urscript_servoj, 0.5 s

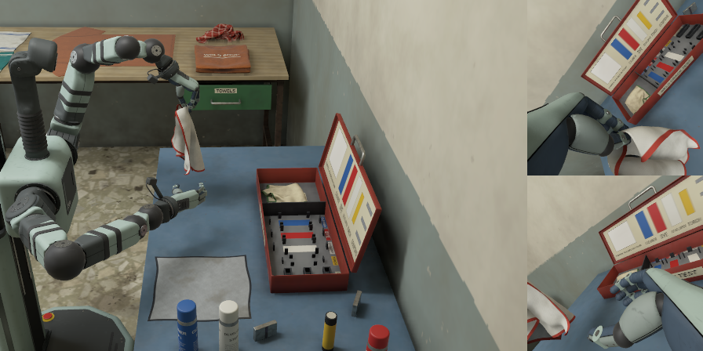R joints 117 64 61 127 -3 8 2, 486 -57 158, 1 99 -15, 100 -1 -1, 52, tips 12 7 105, 18 72 105, 3 72 106, -11 72 102. L joints 163 9 54 71 75 -42 -34, 489 105 335, 1 -1 -100, -100 0 -1, 0, tips 12 -32 105, 17 -42 106, 3 -41 105, -11 -39 102. Torso joints 555. Base. Camera 556 -1609 1132, 8 85 -52, 100 -8 3
servoj([2.0370, 1.1093, 1.0565, 2.2133, -0.0523, 0.1337, 0.0424]) # right
rq_move(90) # right
set_thumb([0.012, 0.007, 0.105]) # right
set_index([0.018, 0.072, 0.105]) # right
set_middle([0.003, 0.072, 0.106]) # right
set_ring([-0.011, 0.072, 0.102]) # right
servoj([2.8413, 0.1628, 0.9479, 1.2352, 1.3010, -0.7363, -0.5872]) # left
rq_move(255) # left
set_thumb([0.012, -0.032, 0.105]) # left
set_index([0.017, -0.042, 0.106]) # left
set_middle([0.003, -0.041, 0.105]) # left
set_ring([-0.011, -0.039, 0.102]) # left
set_torso([0.555])
set_base([0.000, 0.000, 0.0000])

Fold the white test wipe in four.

servoj([1.8565, 0.8957, 1.0763, 2.1781, -0.3059, 0.3200, -0.0017]) # right
rq_move(89) # right
set_thumb([0.015, -0.057, 0.093]) # left
set_index([0.016, -0.027, 0.098]) # left
set_middle([0.004, -0.034, 0.102]) # left
set_ring([-0.011, -0.038, 0.102]) # left
